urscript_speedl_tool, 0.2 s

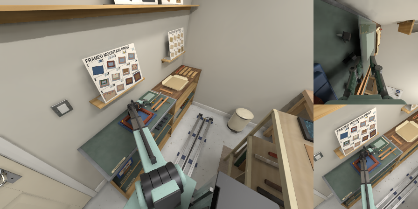R -124 797 935, 52 31 80, 17 -95 26, 23. Base. Head -56 42. Camera 841, 0 67 74, 100 0 0

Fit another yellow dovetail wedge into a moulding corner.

speedl(in_tool([0.000, 0.003, 0.052, 0.00, 0.00, 0.00]), a=5)
rq_move(193)
set_base([0.000, 0.000, 0.00])
set_head([0.00, 0.00])
